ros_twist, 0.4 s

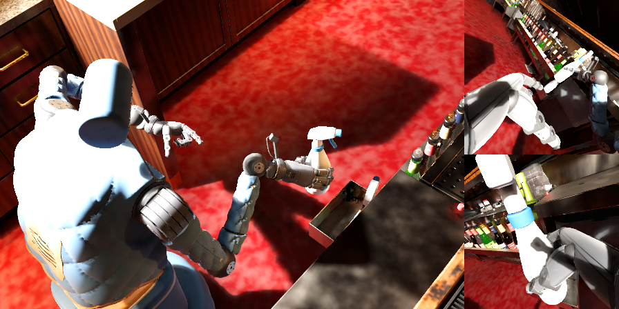R 650 -330 340, 82 3 -58, 4 -100 0, 72, tips 16 -1 124, 27 87 125, 6 89 124, -16 87 121. L 447 82 306, -35 -91 -24, -94 32 15, 71, tips 17 13 122, 29 -105 124, 6 -44 75, -13 -40 66. Camera -123 -912 1626, 38 50 -78, 69 -71 -11

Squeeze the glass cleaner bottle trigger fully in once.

right_twist: {linear: {x: 0.000, y: 0.000, z: 0.093}, angular: {x: 0.00, y: 0.00, z: 0.00}}
right_gripper: {position: 0.058}
right_thumb: {thumb_x: 0.002, thumb_y: 0.002, thumb_z: 0.002}
right_index: {index_x: 0.000, index_y: 0.000, index_z: 0.000}
right_middle: {middle_x: 0.000, middle_y: 0.000, middle_z: 0.000}
right_ring: {ring_x: 0.000, ring_y: -0.002, ring_z: 0.000}
left_twist: {linear: {x: -0.001, y: 0.000, z: 0.093}, angular: {x: 0.00, y: 0.00, z: 0.00}}
left_gripper: {position: 0.071}
left_thumb: {thumb_x: 0.000, thumb_y: 0.000, thumb_z: 0.000}
left_index: {index_x: 0.000, index_y: 0.000, index_z: 0.000}
left_middle: {middle_x: 0.000, middle_y: 0.000, middle_z: 0.000}
left_ring: {ring_x: 0.000, ring_y: 0.000, ring_z: 0.000}
